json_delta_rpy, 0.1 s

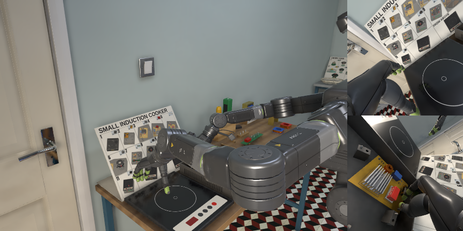R 559 136 36, 25 1 -97, 1 100 1, 0, tips 15 36 124, 16 58 125, 7 44 74, -10 40 66, -21 39 59. L 453 471 134, 0 0 -100, -100 -1 0, 96, tips 15 12 123, 21 -106 124, 4 -106 125, -13 -107 122, -28 -104 102. Base. Camera -135 940 627, 69 -65 -32, -69 -72 -2

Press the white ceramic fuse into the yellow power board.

{"right": {"position": {"x": -0.1, "y": 1.2, "z": -0.3}}}
